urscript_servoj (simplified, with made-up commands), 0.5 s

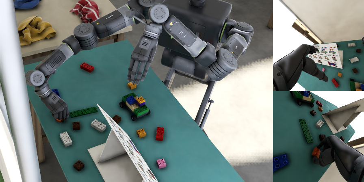R joints 74 38 -76 26 118 -86 -107, 558 -389 18, 0 0 -100, 3 100 0, 24, tips 15 20 125, 15 74 126, 6 44 75, -10 40 66, -21 39 60. L joints 103 1 -60 82 56 -112 67, 500 -60 397, 0 0 -100, -100 0 0, 96, tips 15 12 123, 21 -106 124, 4 -106 125, -13 -107 122, -28 -104 102. Torso joints 258. Base. Camera 1529 339 1341, -68 -26 -69, -43 90 8
right: servoj([1.2941, 0.6561, -1.3302, 0.4483, 2.0592, -1.5009, -1.8671])
right: rq_move(191)
right: set_thumb([0.015, 0.020, 0.125])
right: set_index([0.015, 0.074, 0.126])
right: set_middle([0.006, 0.044, 0.075])
right: set_ring([-0.010, 0.040, 0.066])
right: set_little([-0.021, 0.039, 0.060])
left: servoj([1.7976, 0.0201, -1.0463, 1.4382, 0.9748, -1.9512, 1.1688])
left: rq_move(0)
left: set_thumb([0.015, 0.012, 0.123])
left: set_index([0.021, -0.106, 0.124])
left: set_middle([0.004, -0.106, 0.125])
left: set_ring([-0.013, -0.107, 0.122])
left: set_little([-0.028, -0.104, 0.102])
set_torso([0.258])
set_base([0.000, 0.000, 0.0000])

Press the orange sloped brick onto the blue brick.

right: rq_move(252)
right: set_thumb([0.015, 0.031, 0.124])
right: set_index([0.015, 0.062, 0.125])
right: set_middle([0.006, 0.044, 0.074])
right: set_little([-0.020, 0.039, 0.060])
